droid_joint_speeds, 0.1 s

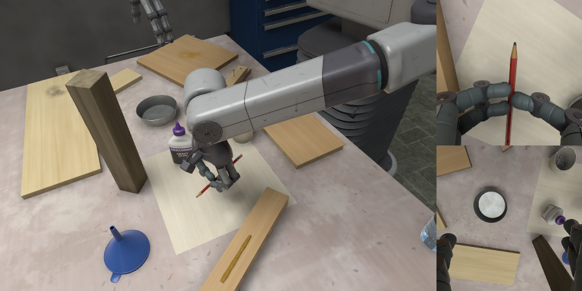R joints 122 35 -93 91 105 -98 -33, 657 -171 311, 0 0 -100, 0 100 0, 126, tips 0 -75 146, 12 74 147, -12 74 147. L joints 105 22 -110 56 -79 74 -43, 714 138 70, 3 1 -100, 24 -97 0, 0, tips 0 10 129, 12 -6 131, -12 -6 130. Torso joints 165. Camera 920 508 612, -37 -60 -71, -81 59 -8

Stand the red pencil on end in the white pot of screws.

[0.00, 0.00, 0.00, 0.00, 0.00, 0.00, 0.00, 0.00, 0.000, 0.000, 0.000, 0.000, 0.000, 0.000, 0.000, 0.000, 0.000, 0.46, 0.38, -0.12, 1.08, -0.52, -0.25, 0.70, 1.00, 0.000, 0.000, 0.000, 0.000, 0.000, 0.000, 0.000, 0.000, 0.000, 0.000]
